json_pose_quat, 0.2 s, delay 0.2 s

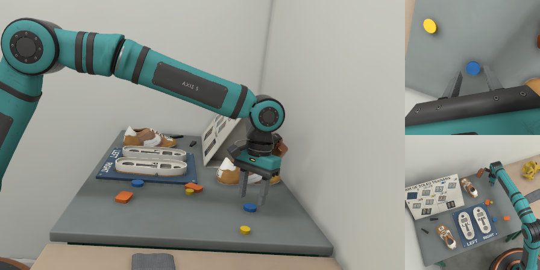R 824 -163 38, 0 0 -100, -54 84 0, 50. Camera 461 -898 394, 27 93 -24, 96 -25 10
{"arm": {"position": [0.824, -0.163, 0.038], "rotation": [0.001, 0.284, -0.959, -0.001], "gripper": 0.050}}

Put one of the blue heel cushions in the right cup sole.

{"arm": {"position": [0.825, -0.162, 0.031]}}
